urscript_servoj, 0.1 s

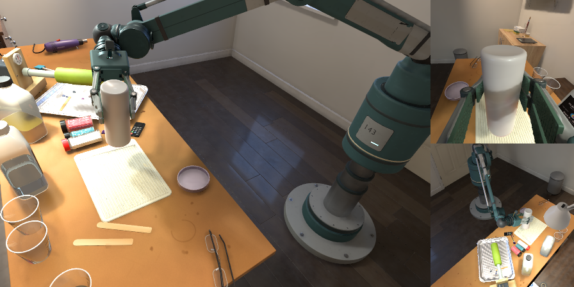R joints 32 73 113 68 106 79, 1098 -340 219, 24 90 -36, 97 -22 8, 72. Torso joints 174. Camera 1250 325 670, -47 -60 -65, -83 55 9
servoj([0.5509, 1.2742, 1.9763, 1.1820, 1.8436, 1.3713])
rq_move(143)
set_torso([0.174])

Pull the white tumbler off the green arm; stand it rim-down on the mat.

servoj([0.5370, 1.3076, 2.0480, 1.2957, 1.7790, 1.4841])
rq_move(162)
